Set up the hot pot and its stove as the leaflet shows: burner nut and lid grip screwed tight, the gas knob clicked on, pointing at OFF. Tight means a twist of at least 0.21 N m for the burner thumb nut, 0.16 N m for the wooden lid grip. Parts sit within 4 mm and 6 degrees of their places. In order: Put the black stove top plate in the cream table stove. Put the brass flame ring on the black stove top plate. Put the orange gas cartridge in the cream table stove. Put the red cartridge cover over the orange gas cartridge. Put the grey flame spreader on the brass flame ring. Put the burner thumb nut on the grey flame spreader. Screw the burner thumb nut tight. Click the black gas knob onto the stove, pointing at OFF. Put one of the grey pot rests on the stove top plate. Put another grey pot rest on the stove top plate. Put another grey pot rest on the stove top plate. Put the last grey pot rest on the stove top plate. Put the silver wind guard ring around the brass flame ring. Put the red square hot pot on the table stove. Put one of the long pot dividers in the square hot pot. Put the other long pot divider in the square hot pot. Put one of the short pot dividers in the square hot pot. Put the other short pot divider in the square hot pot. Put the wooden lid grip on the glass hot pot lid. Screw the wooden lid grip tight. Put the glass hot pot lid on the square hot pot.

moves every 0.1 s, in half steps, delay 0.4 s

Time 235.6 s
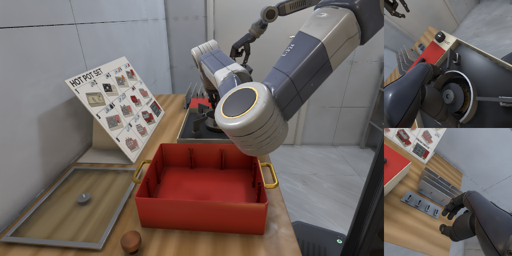C526 R552551525500600500402500521017t515531625i524563626m506563625r490541566l478539560e653478517 L519577427496600494462493408096t515519619i521393624m504401626r488402621l472402606e520537332

L501506496510498497500
L501506498507500498500
L501504498
hold
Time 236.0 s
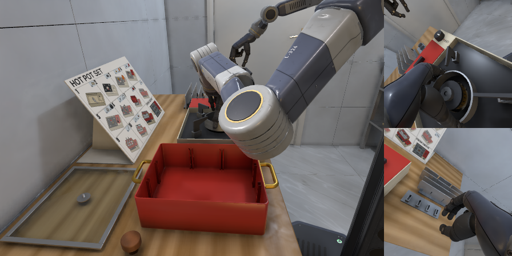C526 R552551525500600500402500521017t515531625i524563626m506563625r490541566l478539560e653478517 L518578426497600498462497408096t516519619i521394624m504401626r488402621l472402606e523539329

hold
Lt499496501i500506502m500503500
Lt501500500i501500500m500501500
Lt500502499i500499499m500498500r500498500l500499499
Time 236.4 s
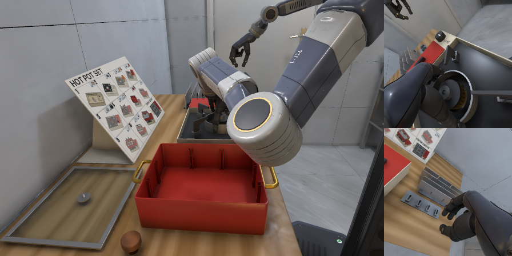C526 R552551525500600500402500521017t515531625i524563626m506563625r490541566l478539560e653478517 L518579426498600501462500408096t516520619i521393624m504401626r488402621l472402606e524540328

Lt499502498i500497498m500497500r500497500l500498499
Lt504503498i499496498m500495500r500495500l500496498
Lt499504497i500495496m500490497r500491499l500493496
Lt497504498i500494495m500487495r500485495l500488492
Lt496502498i501493495m500489495r500487495
Lt499498501i500496498
Lt503496503l500497498
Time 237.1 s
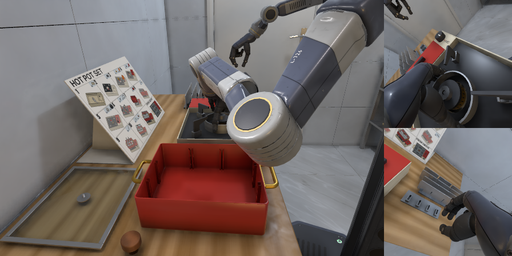C526 R552551525500600500402500521017t515531625i524563626m506563625r490541566l478539560e653478517 L519579426498600501462500408096t518525616i520390623m504395625r488397621l472398604e524540328

Lt499496503
Lt501497501
Lt502498500
Lt501498500
